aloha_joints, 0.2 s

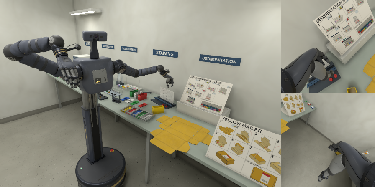R joints 10 120 20 118 109 -69 37, 422 -332 532, 0 0 -100, 100 0 0, 96, tips 15 -12 123, 21 106 124, 4 106 125, -13 107 122, -28 104 102. L joints -40 59 58 108 41 -84 64, 341 672 274, 17 -4 -99, -27 -96 -1, 17, tips 15 -24 124, 15 -70 125, 7 -43 74, -10 -40 66, -21 -39 59. Torso joints 812. Base. Camera 1230 -621 777, -67 65 -36, 69 72 2
[-0.699, 1.030, 1.017, 1.884, 0.718, -1.468, 1.126, 0.18, 0.015, -0.024, 0.124, 0.015, -0.070, 0.125, 0.007, -0.043, 0.074, -0.010, -0.040, 0.066, -0.021, -0.039, 0.059, 0.167, 2.091, 0.355, 2.065, 1.910, -1.208, 0.647, 1.00, 0.015, -0.012, 0.123, 0.021, 0.106, 0.124, 0.004, 0.106, 0.125, -0.013, 0.107, 0.122, -0.028, 0.104, 0.102, 0.812, 0.000, 0.000, 0.000]

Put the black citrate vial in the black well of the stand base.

[-0.699, 1.027, 1.020, 1.881, 0.719, -1.465, 1.121, 0.17, 0.015, -0.024, 0.124, 0.015, -0.069, 0.125, 0.007, -0.043, 0.075, -0.010, -0.040, 0.066, -0.022, -0.039, 0.060, 0.162, 2.098, 0.360, 2.064, 1.913, -1.206, 0.649, 1.00, 0.015, -0.012, 0.123, 0.021, 0.106, 0.124, 0.004, 0.106, 0.125, -0.013, 0.107, 0.122, -0.028, 0.104, 0.102, 0.812, 0.000, 0.000, -0.045]
